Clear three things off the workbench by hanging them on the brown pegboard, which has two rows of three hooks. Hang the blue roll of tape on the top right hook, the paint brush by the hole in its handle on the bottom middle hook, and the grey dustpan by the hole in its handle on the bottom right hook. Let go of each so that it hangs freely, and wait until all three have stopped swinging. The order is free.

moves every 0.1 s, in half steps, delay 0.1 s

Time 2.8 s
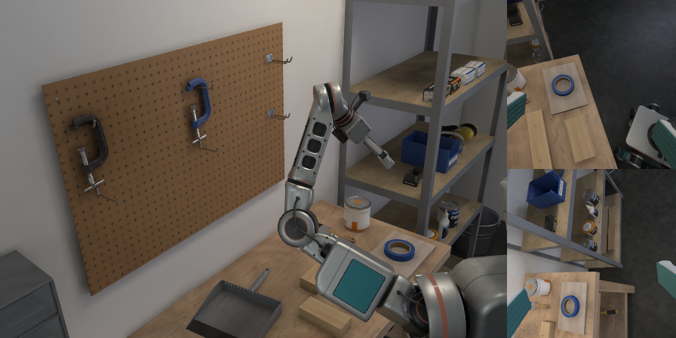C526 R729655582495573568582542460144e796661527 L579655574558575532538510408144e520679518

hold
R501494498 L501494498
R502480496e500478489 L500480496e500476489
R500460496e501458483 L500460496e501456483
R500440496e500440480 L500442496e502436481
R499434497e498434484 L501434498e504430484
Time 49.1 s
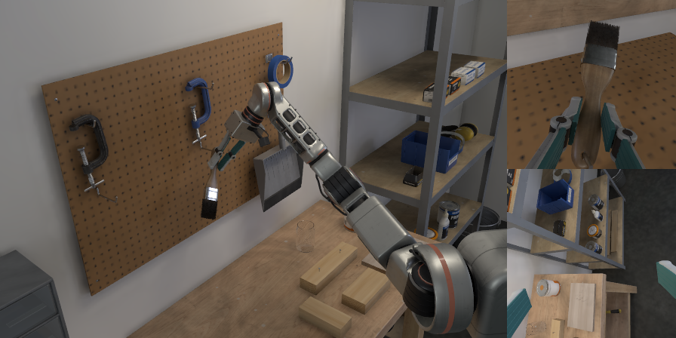C526 R729634582495573568582542460144e796639523 L464668592440580504432452445026e555672556

L502510510538490492500
L503508512538492492500
L503508512539492490500
L503506512539494490500
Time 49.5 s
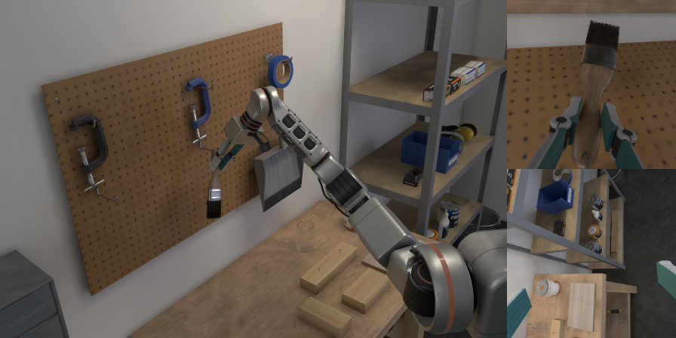C526 R729634582495573568582542460144e796639523 L464669594443580519433468433026e557674558

L503506512539494490500
L503506514538496492500
L503506514538496492500
L500504515535496493500
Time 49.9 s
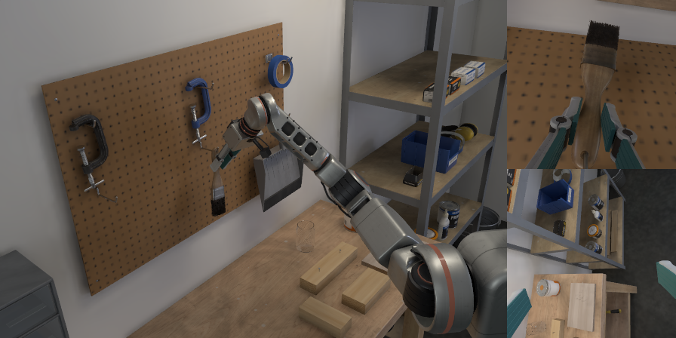C526 R729634582495573568582542460144e796639523 L464670596446577534434488426026e560676560

L494502515524498495500
L489502515
L485502515504500500500
L485502515
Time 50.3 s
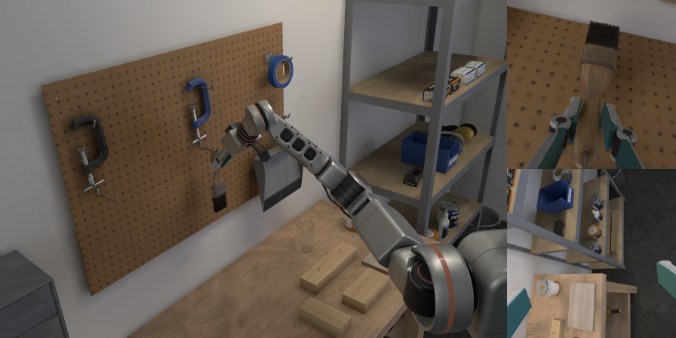C526 R729634582495573568582542461144e796639523 L463671599448574544435499424026e561678560

L489502511
hold
L497500501
hold
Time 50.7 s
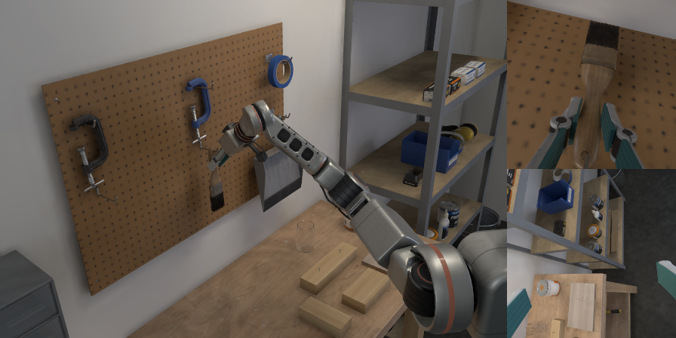C526 R729634582495573568582542461144e796639523 L462671600448573544435500424026e559678560

hold
L500500500
L500500500500500500519
hold
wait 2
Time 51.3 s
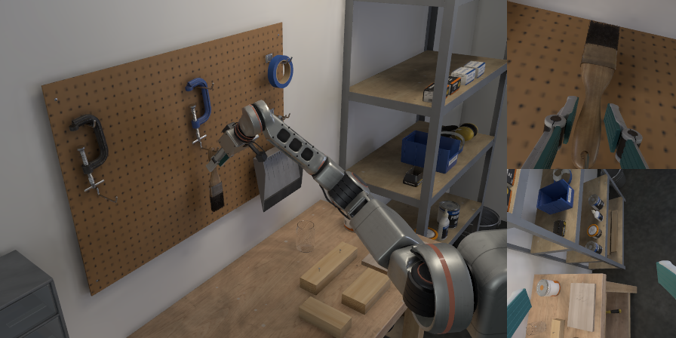C526 R729634582495573568582542460144e796639523 L462671600448573544435499424045e559678560

L508492492
L525474478
L544460462
L558450451
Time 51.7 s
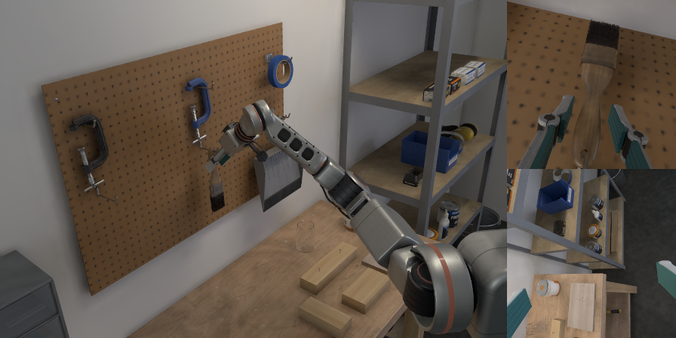C526 R729634582495573568582542460144e796639523 L463670599448573544435500424045e560677560

L570452443
L578456433
L589462425e567478511
L596464417
